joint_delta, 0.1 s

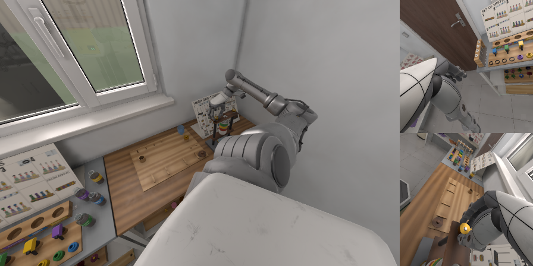R joints -40 65 49 95 109 -85 -65, 257 -709 278, 0 0 -100, 73 68 0, 20, tips 15 30 134, 26 66 135, 6 68 135, -11 44 70. L joints -3 56 28 134 61 -96 22, 451 510 372, 0 0 -100, -100 0 0, 104, tips 9 10 133, 25 -112 135, 6 -113 135, -11 -113 131. Torso joints 811. Base. Head -66 44. Camera 85 -76 774, 29 -66 -70, -91 -40 0

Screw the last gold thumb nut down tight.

R489489508518486525542484t501520494i498490497m500491497r500500497 B500500500
